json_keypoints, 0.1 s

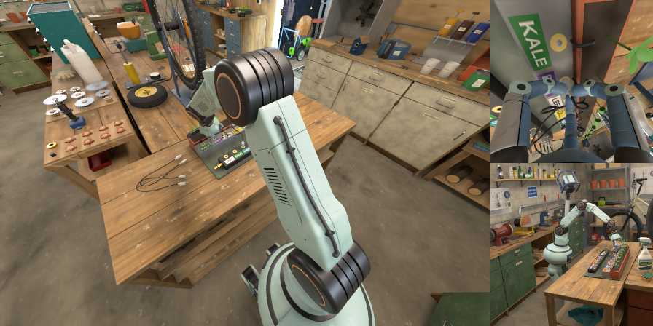R 624 -76 965, 37 -27 -89, 75 -48 45, 8, tips 0 -16 132, 7 5 133, -10 5 134. Base. Camera 34 165 1510, 50 -37 -78, -60 -80 0
{"arm": {"points": [579.7, -44.4, 1071.4, 613.4, -69.8, 958.3, 634.1, -83.1, 970.8], "thumb": [0.0, -15.7, 132.1], "index": [7.2, 5.3, 133.3], "middle": [-9.7, 4.7, 133.7]}, "base": [0.0, 0.0, 0.000]}

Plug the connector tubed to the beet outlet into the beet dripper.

{"arm": {"points": [579.4, -44.1, 1073.0, 616.0, -71.4, 961.5, 631.4, -81.2, 970.9], "thumb": [0.0, -16.7, 130.3], "index": [9.2, 5.2, 128.5], "middle": [-9.2, 5.7, 128.9]}, "base": [0.0, -0.2, 0.000]}
